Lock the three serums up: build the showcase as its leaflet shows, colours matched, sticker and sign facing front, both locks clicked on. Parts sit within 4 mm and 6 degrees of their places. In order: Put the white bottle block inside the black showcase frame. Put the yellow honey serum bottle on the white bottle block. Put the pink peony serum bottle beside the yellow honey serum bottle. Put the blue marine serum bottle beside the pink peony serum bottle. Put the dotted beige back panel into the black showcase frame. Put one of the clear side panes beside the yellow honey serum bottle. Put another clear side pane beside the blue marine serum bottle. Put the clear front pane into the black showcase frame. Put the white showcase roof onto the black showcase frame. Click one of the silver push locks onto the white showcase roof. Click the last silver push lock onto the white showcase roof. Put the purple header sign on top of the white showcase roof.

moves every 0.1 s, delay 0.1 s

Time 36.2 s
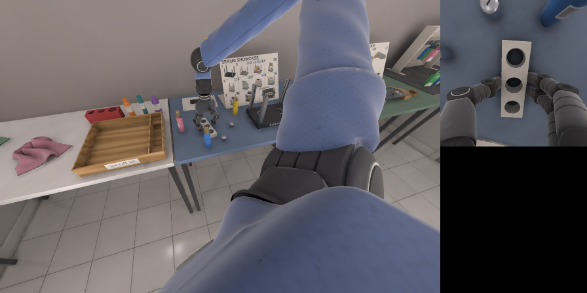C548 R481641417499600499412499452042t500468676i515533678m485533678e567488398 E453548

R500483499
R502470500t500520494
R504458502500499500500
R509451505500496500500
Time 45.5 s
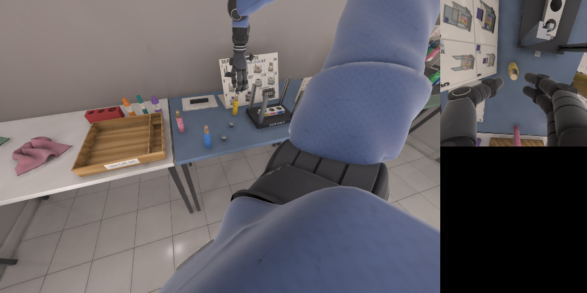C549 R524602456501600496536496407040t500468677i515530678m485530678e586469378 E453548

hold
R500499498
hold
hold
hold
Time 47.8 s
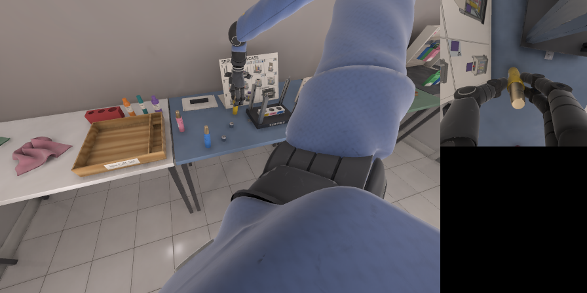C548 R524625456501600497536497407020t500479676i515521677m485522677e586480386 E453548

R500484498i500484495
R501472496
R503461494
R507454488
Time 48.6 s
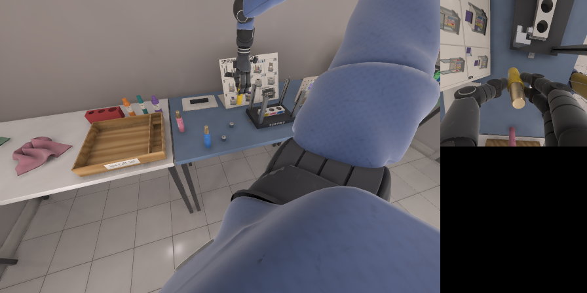C548 R530601450501600497535497406020t500479676i515521678m485521677e594467372 E453548

R539477477499502499500
R545483484498503499500
R547489492498503499500
R547499501498503499500
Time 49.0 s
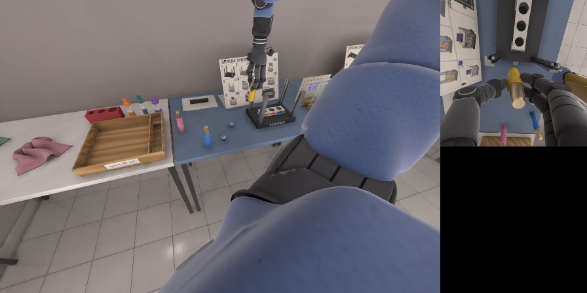C548 R546591441501600496532496405020t500479676i515521678m485521677e606462359 E453548

R545511507
R534524508499502499500
R522532506
R511532503
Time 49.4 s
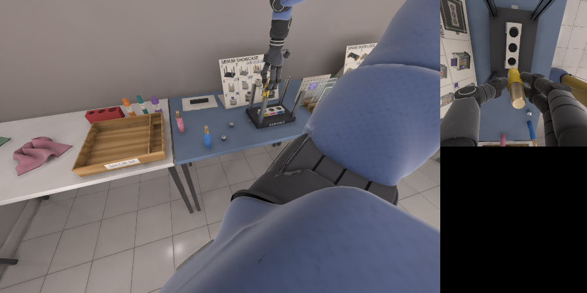C548 R564596443501600494528494404020t500479676i515521678m485521677e612465356 E453548

R504526500
R501517498
R500510498
R500503498
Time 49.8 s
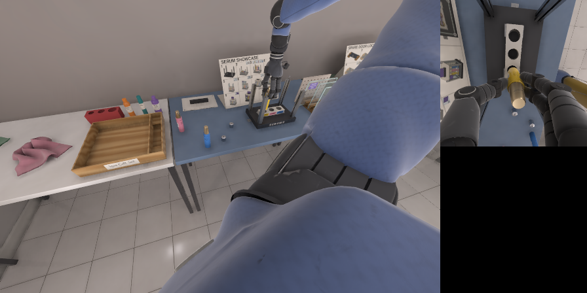C548 R567608444501600494528494404020t500479676i515521678m485521677e614471361 E453548

hold
hold
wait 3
R499499499
R499501500
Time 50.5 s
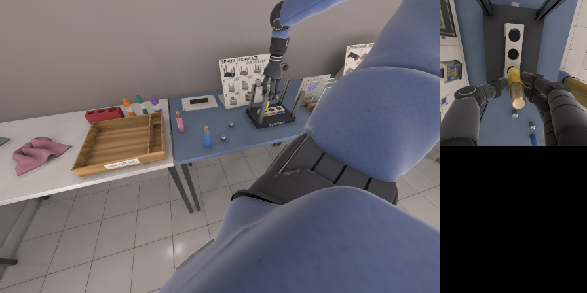C548 R567609444502600494528494404020t500479676i515521678m485521677e614472361 E453548

R500502500
R500503499
R500503498501500500500
R500503498
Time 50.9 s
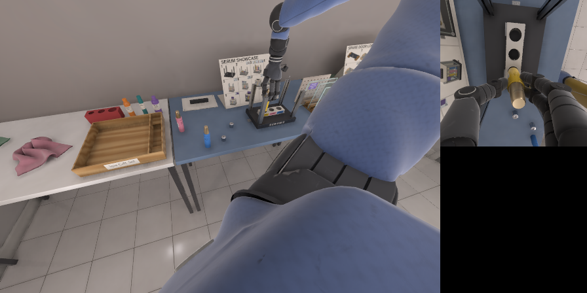C548 R567611445502600494528494404020t500479676i515521678m485521677e614473362 E453548

R500503499
R500503499
R500503498
R500503498
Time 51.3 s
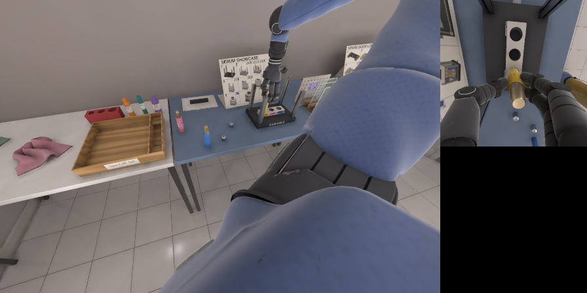C548 R567613445502600495528495404020t500479676i515521678m485521677e615474363 E453548

R500503498
R500503498
R500503499
R500504499
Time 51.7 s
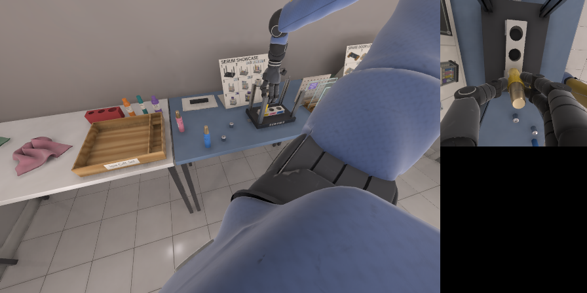C548 R567615445501600495528495404020t500479676i515521678m485521677e615475364 E453548

R500504499
R500503498
R500503498
R500503498
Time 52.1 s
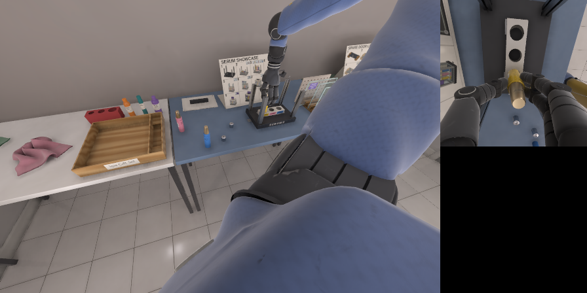C548 R567618445502600495528495404020t500479676i515521678m485521677e615477365 E453548

R500498498
hold
hold
hold
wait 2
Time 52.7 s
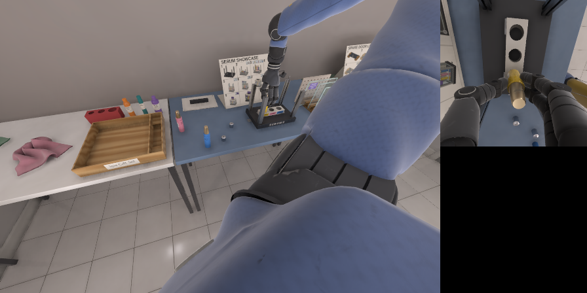C548 R567618445502600495528495404020t500479675i515521678m485521677e615477365 E453548

Rt500517493i500485495m500486495
Rt500508497i500493498m500493498
Rt500499500i500501500m500501500
Rt500498500i500502500m500502500
Rt500498500i500503500m500503500
Rt500497500i500504500m500504500
Rt500493500i500507500m500507500
Rt500493500
hold
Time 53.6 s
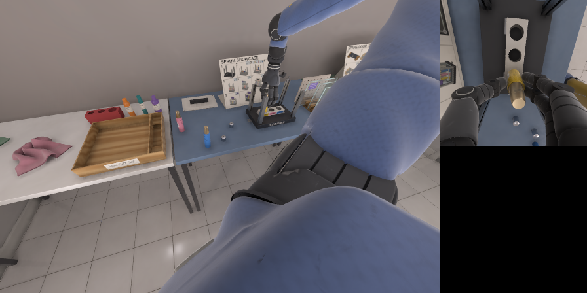C548 R567618445502600495528495404030t500474676i515526678m485526678e615477365 E453548

Rt500497500
hold
Rt500499500
Rt500500501
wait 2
R500491499
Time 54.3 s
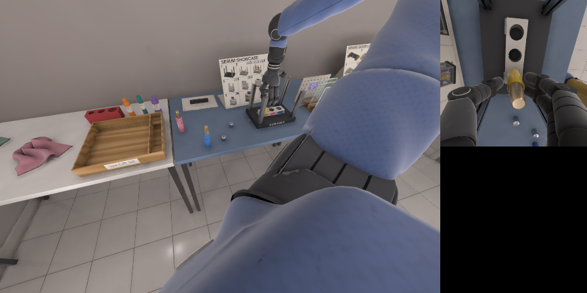C548 R567618445502600495528495404040t500468677i515530678m485531678e615477365 E453548

R500482499
R499468499
R499457498
R497449498
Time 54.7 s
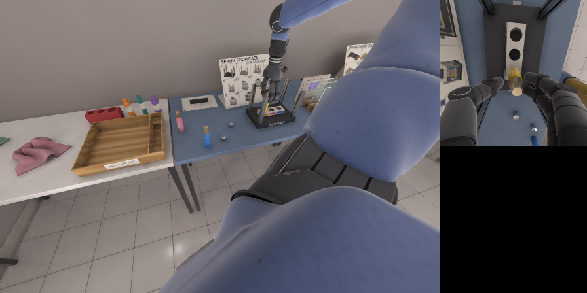C548 R567609445502600495528495404040t500468677i515530678m485531678e615473362 E453548

R493448497
R478458494
R463471490
R454485488
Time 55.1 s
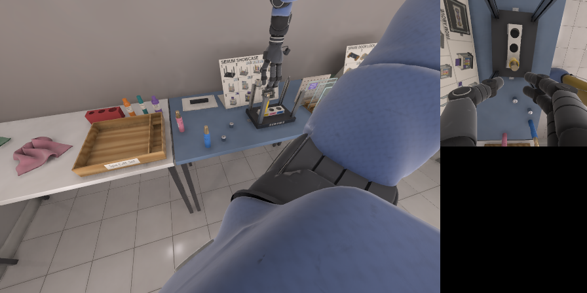C548 R560589443502600495528495404040t500468677i515530678m485531678e611463355 E453548

R449495486
R448500486
R448500485500500501500
R448499485
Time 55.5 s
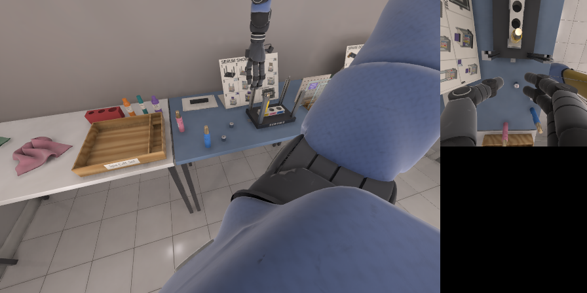C548 R538588438502600495528495404040t500468677i515530678m485531678e603461359 E453548

R448499485e478500517
R447500486e475500517
R446500486e474501517
R447500486e473501516
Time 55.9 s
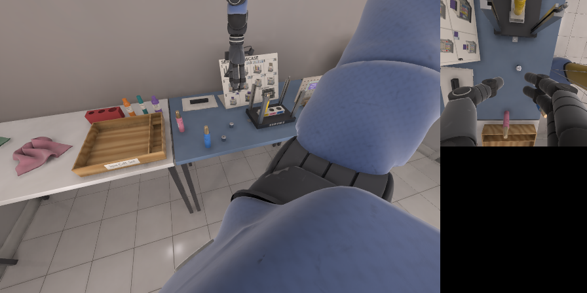C548 R515588432502600495528495404040t500468677i515530678m485531678e593459366 E453548

R447499486501500501500e471500516
R448499486e472502516
R448499486e477512522
R448500486500500502500e475513523
